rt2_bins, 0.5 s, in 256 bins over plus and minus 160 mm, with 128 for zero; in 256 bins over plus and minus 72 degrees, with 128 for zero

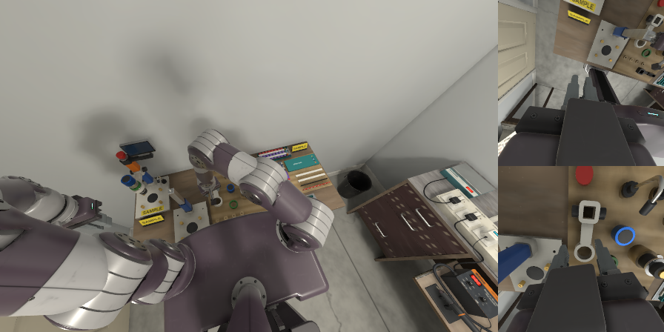R 392 79 101, 16 4 -99, 27 -96 1, 52. L 232 372 416, 0 0 -100, 14 -99 0, 13. Base. Camera 7 -16 931, 50 -14 -86, -27 -96 0

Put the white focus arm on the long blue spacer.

0 135 120 105 130 120 104 114 128 128 128 128 128 128 220 128 128 128
